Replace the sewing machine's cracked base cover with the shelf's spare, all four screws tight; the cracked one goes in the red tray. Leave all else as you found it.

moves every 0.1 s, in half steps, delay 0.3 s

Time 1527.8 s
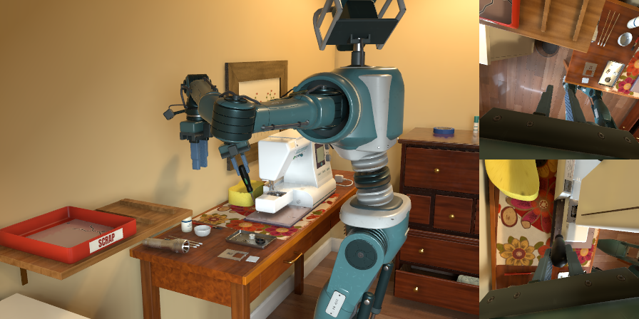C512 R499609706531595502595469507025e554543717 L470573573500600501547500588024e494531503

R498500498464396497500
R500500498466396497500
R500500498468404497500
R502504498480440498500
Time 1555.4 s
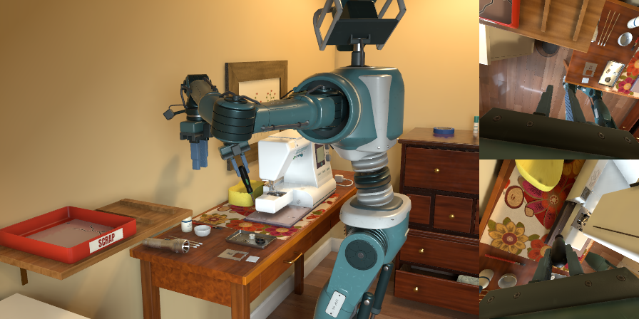C512 R499610706532595502595468503025e554544716 L470573573500600501547500588024e494531503

R504504500536606503500
R504504500536606503500
R502504500536606503500
R502506500536606503500e498494500
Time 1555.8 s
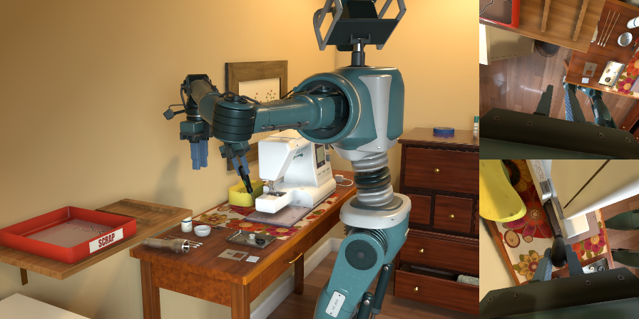C512 R500610706531595502567480429025e555544717 L470573573500600501547500588024e494531503

R502506500536606503500
R502506500536606503500
R502506500536606503500
R502506500536606503500
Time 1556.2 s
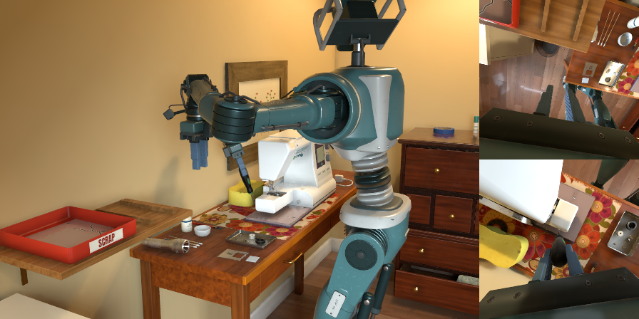C512 R500610706531595502495504400025e555543717 L470573573500600501547500588024e494531503

R502506500536606503500
R500506500536606503500
R500506500536606503500
R500506502536606503500
